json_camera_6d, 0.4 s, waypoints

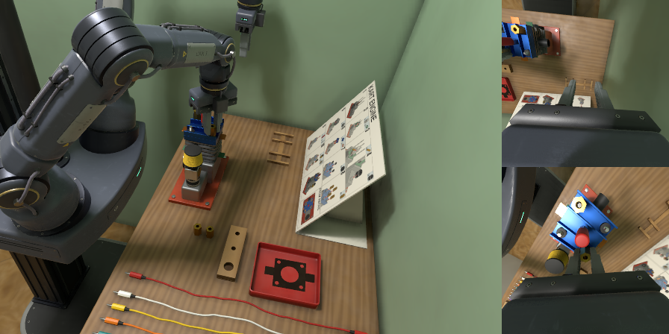R -101 -102 991, -10 73 68, 83 -31 46, 17. L -17 -338 1085, -10 73 67, 18 -65 74, 36. Base. Camera 1623, 10 -73 -68
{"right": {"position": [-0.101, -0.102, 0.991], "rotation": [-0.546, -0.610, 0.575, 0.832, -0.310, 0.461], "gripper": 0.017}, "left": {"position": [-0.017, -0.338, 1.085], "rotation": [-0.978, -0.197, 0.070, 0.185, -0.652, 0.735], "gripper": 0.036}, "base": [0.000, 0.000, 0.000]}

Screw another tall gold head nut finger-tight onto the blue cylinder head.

{"right": {"position": [-0.100, -0.102, 0.991], "rotation": [0.119, -0.666, 0.737, 0.987, 0.157, -0.018], "gripper": 0.000}, "left": {"position": [-0.017, -0.338, 1.086], "rotation": [-0.978, -0.195, 0.067, 0.181, -0.656, 0.732], "gripper": 0.036}, "base": [0.001, 0.000, 0.000]}
